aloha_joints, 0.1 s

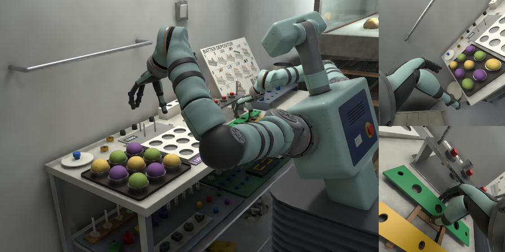R joints 77 84 -51 132 84 -89 96, 529 -227 20, 1 0 -100, 100 3 1, 41, tips 13 11 105, 20 65 106, 6 65 105. L joints 132 123 -68 116 140 -114 67, 419 421 272, 0 0 -100, -100 -9 0, 81, tips 13 10 103, 18 -89 104, 3 -90 105. Torso joints 90. Base. Camera -279 1090 592, 60 -71 -37, -77 -63 -4
[2.310, 2.149, -1.193, 2.018, 2.450, -1.991, 1.171, 1.00, 0.013, 0.010, 0.103, 0.018, -0.089, 0.104, 0.003, -0.090, 0.105, 1.343, 1.467, -0.894, 2.302, 1.463, -1.550, 1.681, 0.51, 0.013, 0.011, 0.105, 0.020, 0.065, 0.106, 0.006, 0.065, 0.105, 0.090, 0.000, 0.000, 0.000]

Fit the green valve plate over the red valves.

[2.310, 2.150, -1.193, 2.018, 2.450, -1.991, 1.171, 1.00, 0.013, 0.010, 0.103, 0.018, -0.089, 0.104, 0.003, -0.090, 0.105, 1.349, 1.470, -0.891, 2.305, 1.474, -1.554, 1.682, 0.30, 0.014, 0.032, 0.101, 0.019, 0.055, 0.104, 0.005, 0.056, 0.103, 0.090, 0.000, 0.000, 0.000]
